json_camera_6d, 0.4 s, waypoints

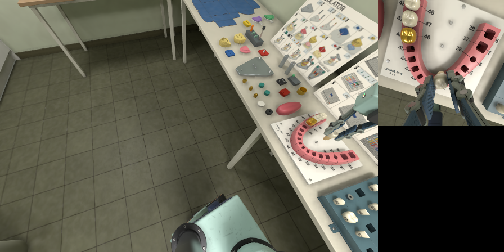R 496 22 521, 0 50 87, 79 53 -31, 23. Base. Camera 614, 0 -49 -87
{"arm": {"position": [0.496, 0.022, 0.521], "rotation": [0.615, -0.683, 0.394, 0.788, 0.533, -0.308], "gripper": 0.023}, "base": [0.000, 0.000, 0.000]}

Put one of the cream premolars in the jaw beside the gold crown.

{"arm": {"position": [0.487, -0.038, 0.576], "rotation": [0.776, -0.548, 0.312, 0.630, 0.675, -0.382], "gripper": 0.018}, "base": [0.000, 0.000, 0.000]}
